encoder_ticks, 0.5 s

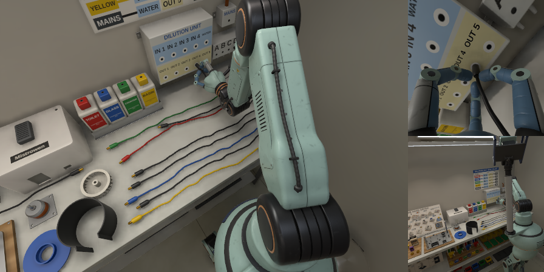R joints 24 51 114 155 78 5, 624 -181 132, 100 0 -7, -7 -1 -100, 14, tips 0 -15 132, 13 7 131, -13 7 131. Torso joints 307. Base. Head -32 58. Camera 29 173 695, 45 -28 -85, -53 -85 0
2324,2627,3351,3816,2936,2110,14,0,-15,132,13,7,131,-13,7,131,307,0,0,2048,1685,2707

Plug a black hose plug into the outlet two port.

2334,2594,3402,3808,2954,2104,28,0,-21,132,19,11,132,-19,11,132,307,0,0,2048,1685,2707
